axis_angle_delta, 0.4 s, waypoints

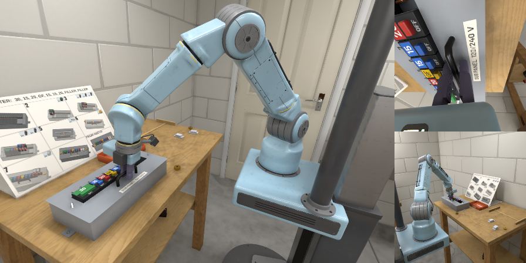R 471 376 981, 12 0 -99, -99 0 -12, 12. Camera 104 747 1325, 35 -86 -37, -91 -40 6

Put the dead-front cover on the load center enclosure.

position: -0.2 -0.1 2.1; rotation: 0.18 0.21 -0.96 1.5; gripper: 2.2
